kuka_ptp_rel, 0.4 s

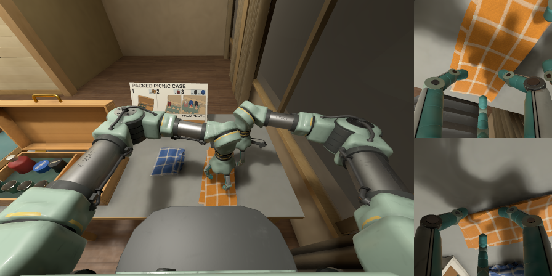R joints 80 32 -90 99 -132 104 86, 499 -142 864, 0 1 -100, -62 78 1, 64, tips 0 -40 147, 35 20 147, -34 20 147. L joints 83 5 -97 103 -127 100 27, 385 -60 864, -5 -1 -100, 76 -65 -3, 63, tips 0 40 147, 34 -20 147, -34 -20 147. Torso joints 356. Base. Head 0 46. Camera 107 -2 1391, 69 0 -72, -1 -100 0

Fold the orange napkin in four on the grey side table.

R: PTP_REL {A1 -2.15, A2 1.46, A3 2.32, A4 4.05, A5 -2.40, A6 2.63, A7 14.29}
R: GRIP(63.5)
L: PTP_REL {A1 -3.29, A2 2.78, A3 4.17, A4 -0.32, A5 -5.66, A6 5.24, A7 28.43}
L: GRIP(63.0)
